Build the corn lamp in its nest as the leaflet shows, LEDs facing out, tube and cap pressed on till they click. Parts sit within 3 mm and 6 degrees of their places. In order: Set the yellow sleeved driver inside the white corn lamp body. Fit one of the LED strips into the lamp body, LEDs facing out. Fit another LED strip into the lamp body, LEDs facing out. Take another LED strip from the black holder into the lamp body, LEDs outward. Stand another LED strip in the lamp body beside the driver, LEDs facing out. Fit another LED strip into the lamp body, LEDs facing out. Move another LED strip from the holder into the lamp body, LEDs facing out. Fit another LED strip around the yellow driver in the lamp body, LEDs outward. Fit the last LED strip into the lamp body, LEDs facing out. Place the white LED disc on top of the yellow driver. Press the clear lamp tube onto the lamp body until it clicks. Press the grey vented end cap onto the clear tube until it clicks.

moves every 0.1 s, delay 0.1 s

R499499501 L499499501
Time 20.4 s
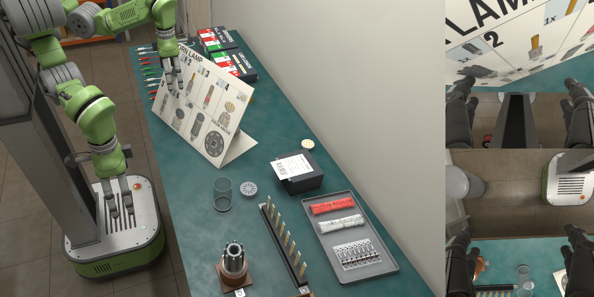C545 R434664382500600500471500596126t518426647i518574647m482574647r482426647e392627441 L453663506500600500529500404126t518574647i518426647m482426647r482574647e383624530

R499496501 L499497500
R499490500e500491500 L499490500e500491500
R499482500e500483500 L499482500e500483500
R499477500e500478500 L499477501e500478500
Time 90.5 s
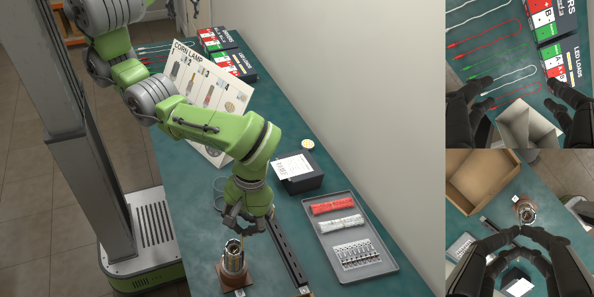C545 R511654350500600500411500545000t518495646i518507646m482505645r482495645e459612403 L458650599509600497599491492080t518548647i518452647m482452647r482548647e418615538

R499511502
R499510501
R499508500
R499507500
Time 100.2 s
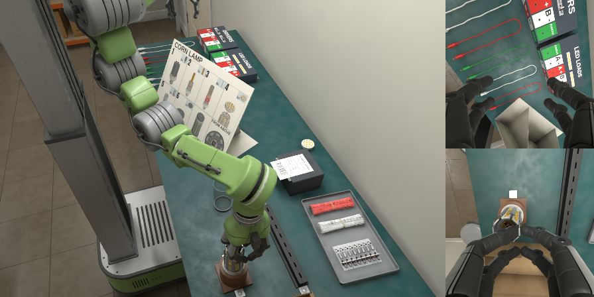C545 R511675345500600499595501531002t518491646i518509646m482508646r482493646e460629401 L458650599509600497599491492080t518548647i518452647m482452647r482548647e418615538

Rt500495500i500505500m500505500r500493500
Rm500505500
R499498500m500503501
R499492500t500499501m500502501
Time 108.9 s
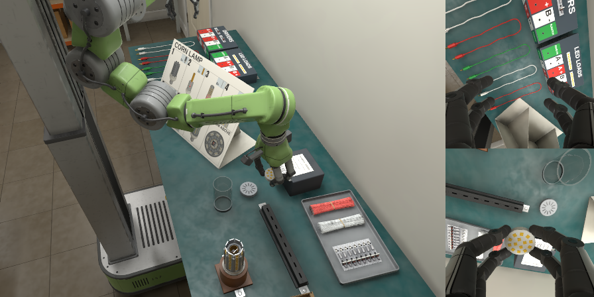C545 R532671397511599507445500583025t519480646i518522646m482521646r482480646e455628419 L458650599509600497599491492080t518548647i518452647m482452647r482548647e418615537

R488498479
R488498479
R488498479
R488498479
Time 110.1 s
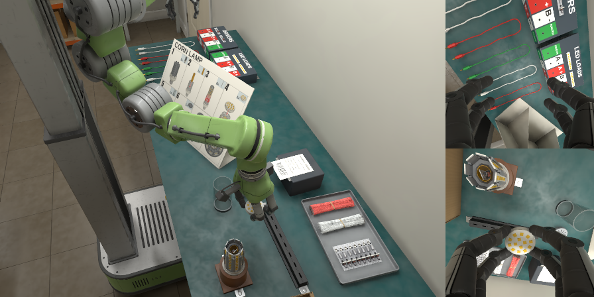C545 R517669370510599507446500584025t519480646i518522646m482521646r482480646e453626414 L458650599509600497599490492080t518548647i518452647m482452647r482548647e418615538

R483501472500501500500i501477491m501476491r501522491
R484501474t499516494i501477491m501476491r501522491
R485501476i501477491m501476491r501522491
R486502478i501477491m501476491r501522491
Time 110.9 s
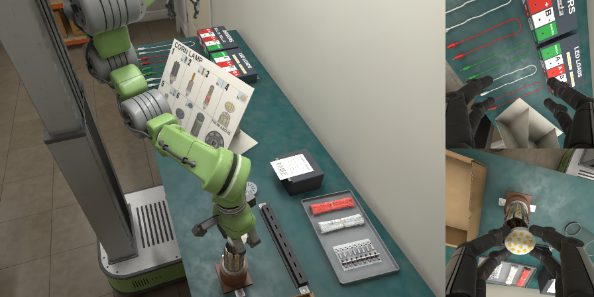C545 R506671350510599507447500585025t519480646i518522646m482521646r482480646e454624406 L458650599509600497599491492080t518548647i518452647m482452647r482548647e418615538

R495500493499500500500i502477491m502476490r502522491
Ri502477491m502476490r502522491
Ri502477491m502476491r502522491
Ri502477491m502476491r502522491
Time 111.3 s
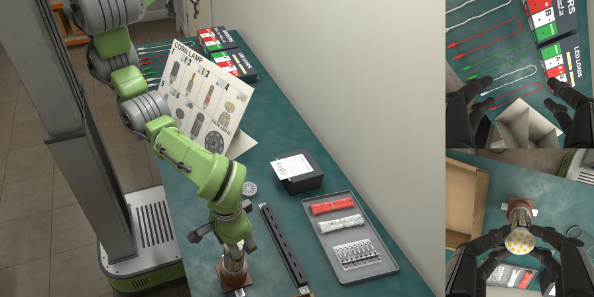C545 R505671348510599506447500585025t519480646i518522646m482521646r482480646e454624405 L458650599509600497599491492080t518548647i518452647m482452647r482548647e418615538

Ri502477491m502476491r502522491
Ri502477491m502476490r502522491
Ri502477491m502476490r502522491
Ri502477491m502476490r502522491
Ri502477491m502476491r502522491
Ri502477491m502476491r502522491
Ri502477491m502476491r502522491
Ri502477491m502476490r502522491
R499500501i502477491m502476490r502522491
R499500501499500501500i502477491m502476490r502522491
R500499501i502477491m502476491r502522491
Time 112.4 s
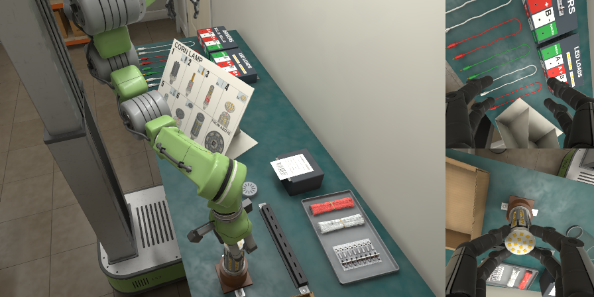C545 R505671348510599506448500585025t519480646i518522646m482521646r482480646e453624405 L458650599509600497599491492080t518548647i518452647m482452647r482548647e418615538

R500499501499500501500i502477491m502476491r502522491
R499501500499500501500i502477491m502476491r502522491
R499505500i502477491m502476490r502522491
R499507500i502477491m502476490r502522491
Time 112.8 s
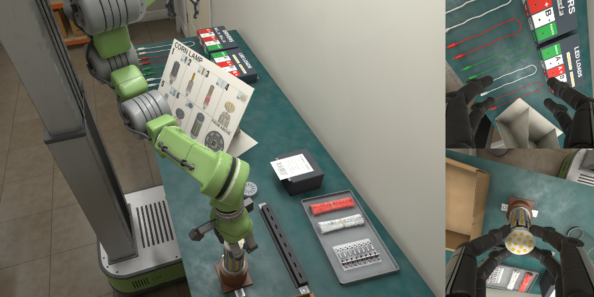C545 R505672348508600505447501585025t519480646i518522646m482521646r482480646e454624405 L458650599509600497599491492080t518548647i518452647m482452647r482548647e418615538

R499507500i502477491m502476490r502522491
R499505500t499508497i501488496m501488496r501512496
Rt500501500i500499500m500499500r500501500
Rt500499500i500501500m500501500r500499500
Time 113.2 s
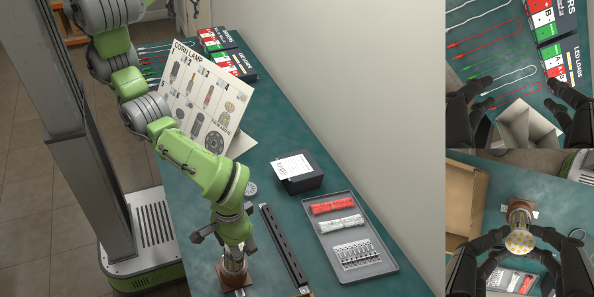C545 R505674348508600505447501585026t519480646i518522646m482522646r482480646e454625406 L458650599509600497599491492080t518548647i518452647m482452647r482548647e418615538

Rt500499500i500501500m500501500r500499500
Rt500498500i500501500m500501500r500498500
Rt500498500i500502500m500502500r500498500
Rt500494500i500506500m500506500r500494500
Rt499493500i500507500m500506500r500493500
Rt499495500i500504500m500504500r500495500
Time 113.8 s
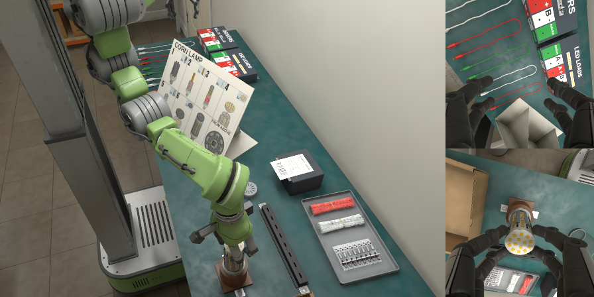C545 R505674348508600505447501585037t519474646i518527646m482527646r482474646e454625406 L458650599509600497599491492080t518548647i518452647m482452647r482548647e418615538

Rt499499500i500501500m500501500r500498500
Ri500499500
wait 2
R499492500
R500483502t500497500i500503500m500503500r500497500
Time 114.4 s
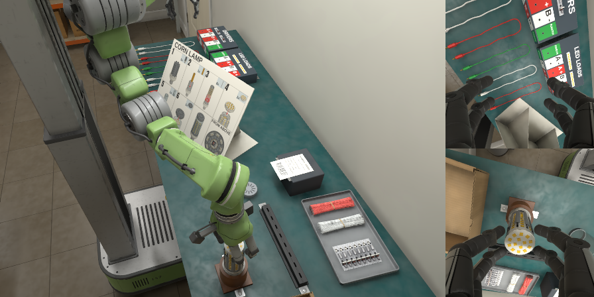C545 R505674348508600505447500585042t518471646i518529646m482529647r482471646e454625406 L458650599509600497599491492080t518548647i518452647m482452647r482548647e418615538

R507473511499501501500t500491500i500509500m500509500r500491500
R515468523499501502500t500486500i500513500m500513500r500487500
R524472536499501504500m500511500
R529480543498502504500
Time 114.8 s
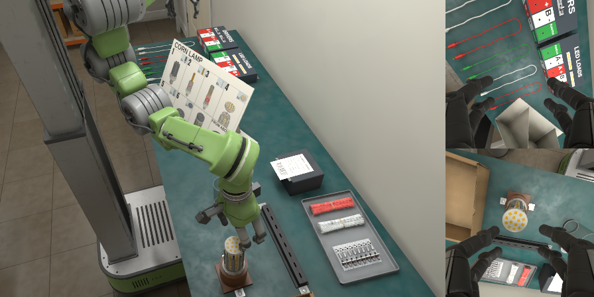C545 R509663354507600503448501586062t518460647i518539646m482539647r482461646e454622407 L458650598509600497599491492080t518548647i518452647m482452647r482548647e418615538

R528486542498502504500r500497500
R523489534499501503500
R516493523500501502500
R509495513500500501500
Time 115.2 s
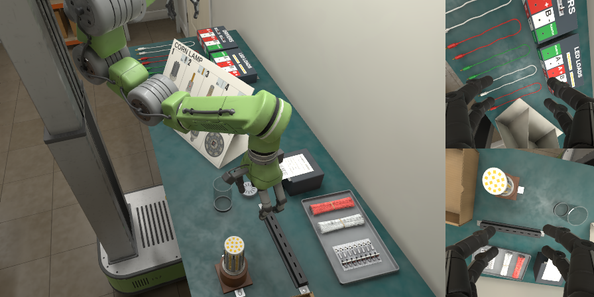C545 R520658371501600500450501587069t518457646i518542646m482543647r482457646e458618411 L458651599509600497599491492080t518548647i518452647m482452647r482548647e418615538

R503497506
hold
hold
hold
R499500500 B496502497
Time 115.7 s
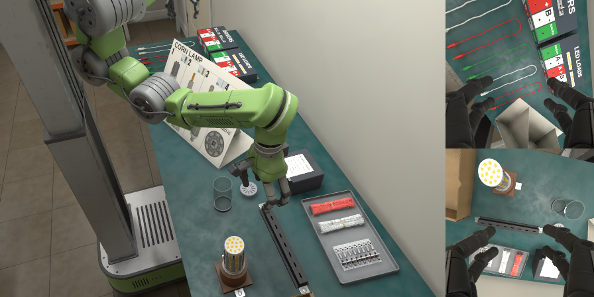C545 R522657373500600500450500587069t518457646i518542646m482543647r482457646e459617412 L458650599509600497599490492080t518548647i518452647m482452647r482548647e418615537

B485506489
B471513478
B459519468
B453522464
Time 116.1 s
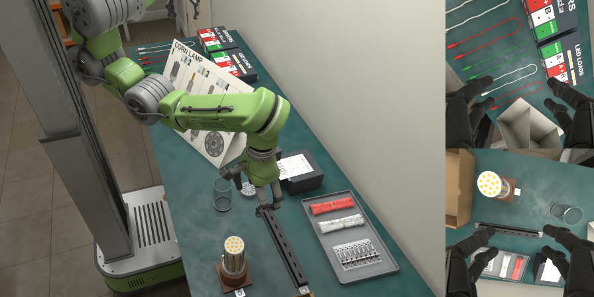C545 R515658370499600500453500588069t518457646i518542646m482543647r482457646e451617411 L458651597508600496599491489080t518548647i518452647m482452647r482548647e413615537

B454521466
B463516473
B478510483
hold
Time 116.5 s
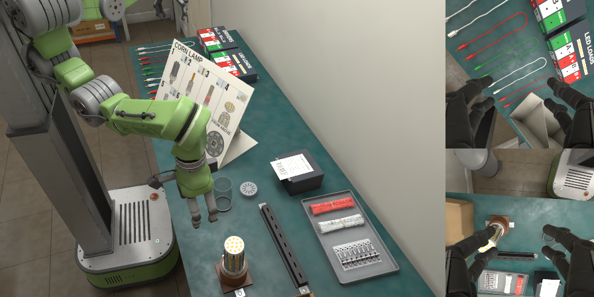C545 R480656363501600500462501592069t518457646i518542646m482543647r482457646e426617409 L445650595510599495597490480080t518548647i518452647m482452647r482548647e400615539

hold
hold
hold
hold
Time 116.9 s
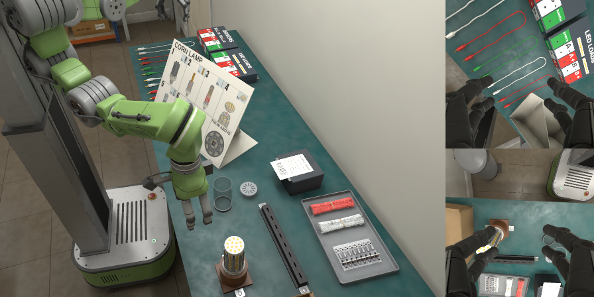C545 R482657362500600500462500593069t518457646i518542646m482543647r482457646e424617409 L449651594508600495597491478080t518548647i518452647m482452647r482548647e400615540

hold
hold
hold
hold
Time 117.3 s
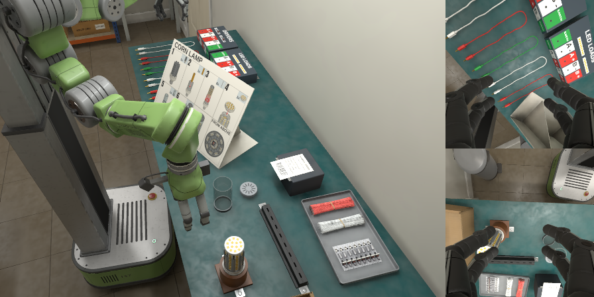C545 R479656362501600500463500593069t518457646i518542646m482543647r482457646e423617409 L447650594509599495597490479080t518548647i518452647m482452647r482548647e399615539

hold
R503504505
R503507512
R507514524e497507510
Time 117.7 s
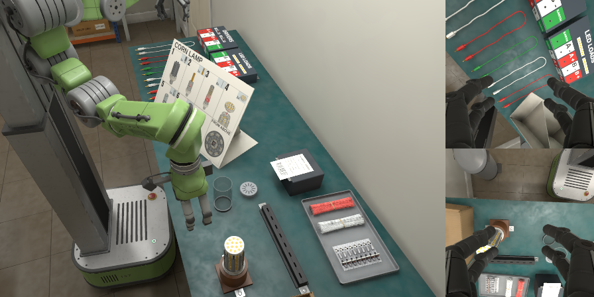C545 R481657363500600500462500593069t518457646i518542646m482543647r482457646e424618410 L448651594508600495597491479080t518548647i518452647m482452647r482548647e399615539

R513520535e496509514
R517525543
R519528547
R520528547
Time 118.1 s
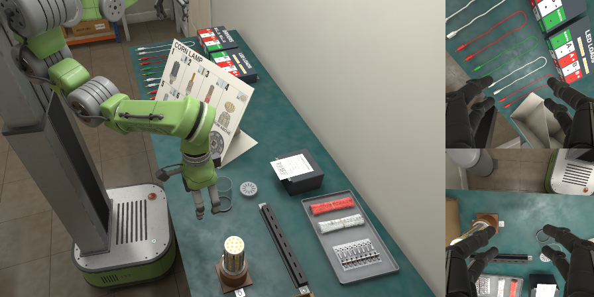C545 R486665376500600500463500593069t518457646i518542646m482543647r482457646e422622415 L447650594509600495597490479080t518548647i518452647m482452647r482548647e399615539

R520529546
R518531544501500500500
R516533540
R511533528
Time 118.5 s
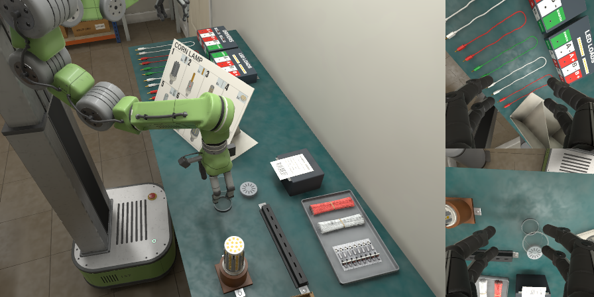C545 R494678396499600500463500593069t518457646i518542646m482543647r482457646e423629419 L448650594509600495597491479080t518548647i518452647m482452647r482548647e399615539

R506531516
R502524506
R500515501
R499507499
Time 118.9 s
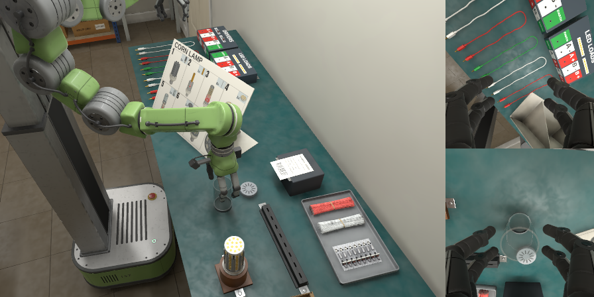C545 R498691404499600500463500593069t518457646i518542646m482543647r482457646e423635421 L448650594509600495597491479080t518548647i518452647m482452647r482548647e399615539

hold
hold
hold
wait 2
R498500499
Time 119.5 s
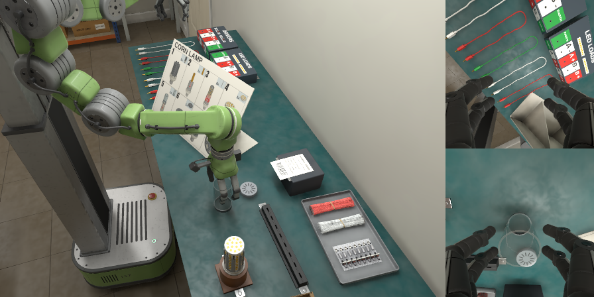C545 R498692404500600500463500593069t518457646i518542646m482543647r482457646e423635421 L448650594509600495597491479080t518548647i518452647m482452647r482548647e399615539

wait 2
R499499500
hold
R500503500t500505500i500496500m500495500r500505500
R500509500t500508499i500489499m500489499r500511499
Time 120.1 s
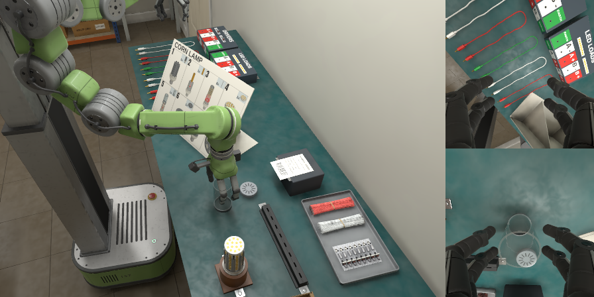C545 R498692404500600500463500593069t518457646i518542646m482543647r482457646e423635421 L448650594509600495597491479080t518548647i518452647m482452647r482548647e399615539

R500512500t500502500i500498500m500498500r500502500
R500512500t500504500i500496500m500496500r500504500
R499509500t500504501i500496501m500495501r500505501
R499505500m500495500r500505500
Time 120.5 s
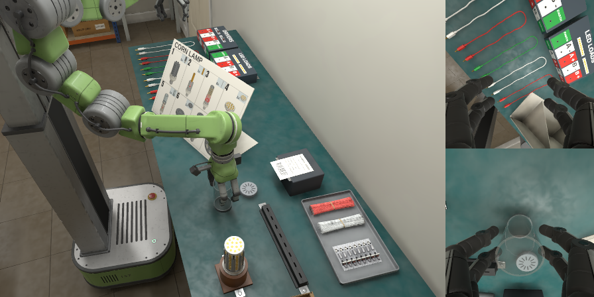C545 R498697404500600500463500593059t518462646i518537646m482537646r482463646e423637421 L448650594509600495597491479080t518548647i518452647m482452647r482548647e399615539

Rt500505500i500495500m500495500r500505500
Rt500505500i500495500m500495500r500505500
Rt500505500i500495500m500495500r500505500
Rt500505500i500495500m500495500r500505500
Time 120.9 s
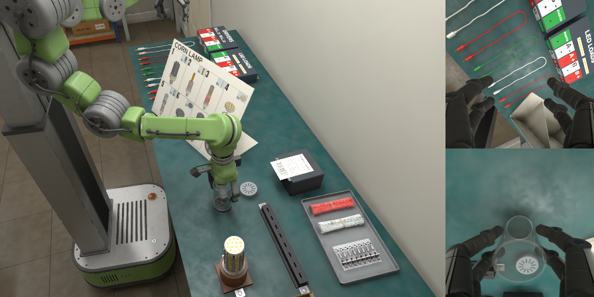C545 R498698404500600500463500593046t518469647i518531647m482531647r482469646e423637421 L448650594509600495597491479080t518548647i518452647m482452647r482548647e399615539

Rt500505499i500493499m500493499r500507499
Rt500516495i500478493m500478493r500522493
Rt500526490i500464485m500464485r500536485
Rt500529488i500460481m500460481r500540481
R499494499t500527489r500539482
R499486499
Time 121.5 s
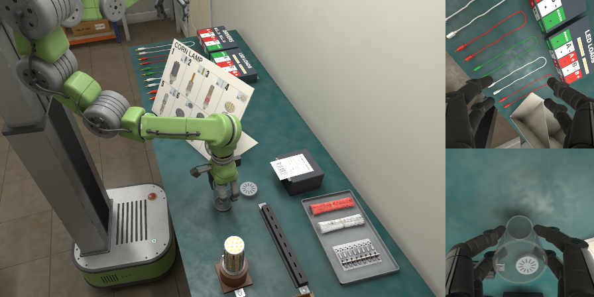C545 R498698404500600500463500593038t519473646i518527646m482527646r482473646e423637421 L448650594509600495597491479080t518548647i518452647m482452647r482548647e399615539

R499472497
R500455491
R502446480
R504446466
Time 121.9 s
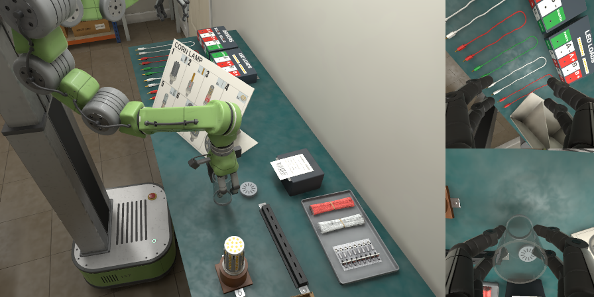C545 R498684402500600500462500593038t519473646i518527646m482527646r482473646e423634421 L448650594509600495597491479080t518548647i518452647m482452647r482548647e399615539

R505453454
R506459446
R506463442
R506464441
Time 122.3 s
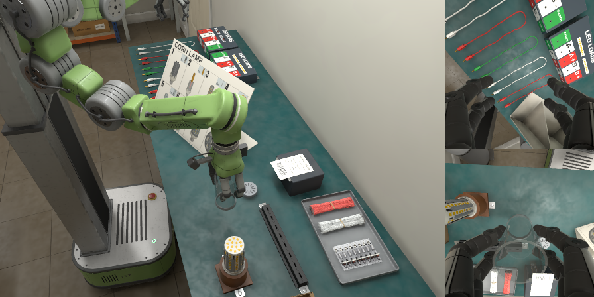C545 R501666382500600501463499593038t519473646i518527646m482527646r482473646e431624414 L448650594509600495597490479080t518548647i518452647m482452647r482548647e399615539

R506465442
R506464443
R505475448
R504492457
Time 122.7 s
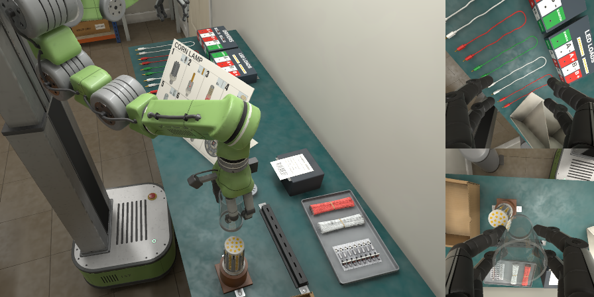C545 R504652358500600501462499593038t519473646i518527646m482527646r482473646e441612401 L448650594509600495597490479080t518548647i518452647m482452647r482548647e399615539

R502507471
R500513487
R499512498
R499506502
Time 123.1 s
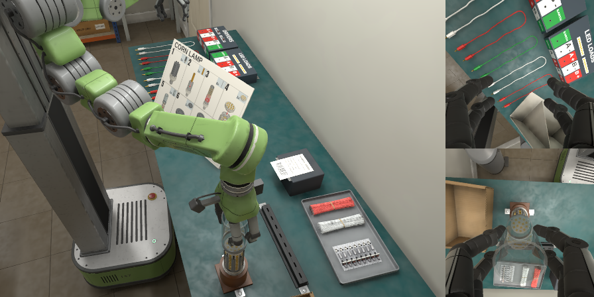C545 R505655348499600501462499593038t519473646i518527646m482527646r482473646e446609393 L448650594509600495597491479080t518548647i518452647m482452647r482548647e399615539

hold
hold
hold
hold
R499504500
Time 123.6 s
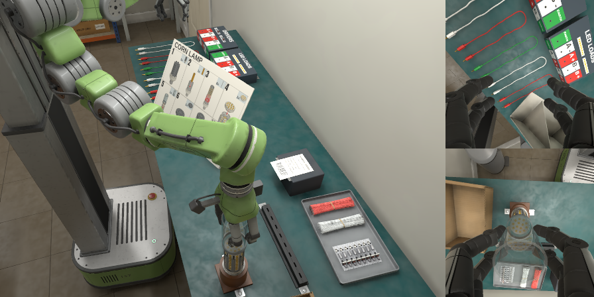C545 R505655348500600500462500593038t519473646i518527646m482527646r482473646e446611394 L448650594509600495597491479080t518548647i518452647m482452647r482548647e399615539

R499508501
R499512501
R499514501
R499523500
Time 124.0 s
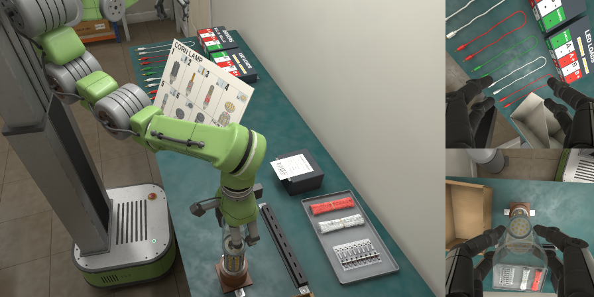C545 R505659348500600500463500593038t519473646i518527646m482527646r482473646e445612394 L448650594509600495597491479080t518548647i518452647m482452647r482548647e399615539

R499531500
R499536500
R499536500i501461482m501462482r501538482
R499529501i501461482m501462482r501538482
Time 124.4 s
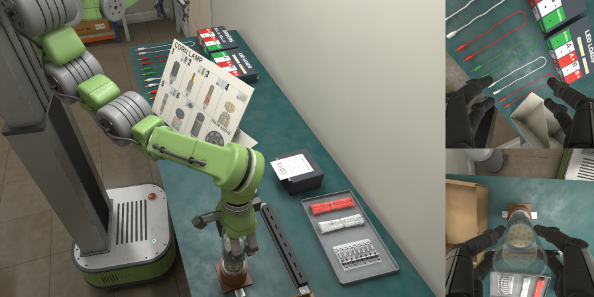C545 R505671348499600500462499593038t519473646i518527646m482527646r482473646e445618394 L448650594509600495597491479080t518548647i518452647m482452647r482548647e399615539

R498521501i501461482m501462482r501538482
R498514501t499526490i501461482m501462482r501538482
R499512500i501461482m501462482r501538482
R499510500i501461482m501462482r501538482
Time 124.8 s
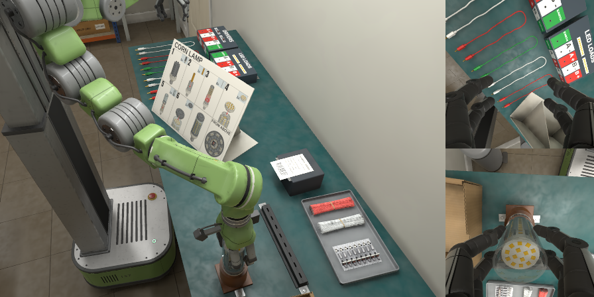C545 R505681348499600500463499593038t519473646i518527646m482527646r482473646e444623395 L448650594509600495597491479080t518548647i518452647m482452647r482548647e399615539

R498511501i501462483m501462483r501538483
R498512501i502462483m502462483r502538483
Ri502462483m502462483r502538483
hold
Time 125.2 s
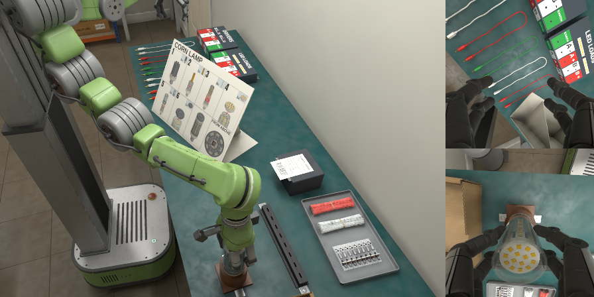C545 R505682348501600500463501593038t519473646i518527645m482526646r482473646e444623395 L447651595509599495597490479080t518548647i518452647m482452647r482548647e399615539

hold
hold
hold
hold
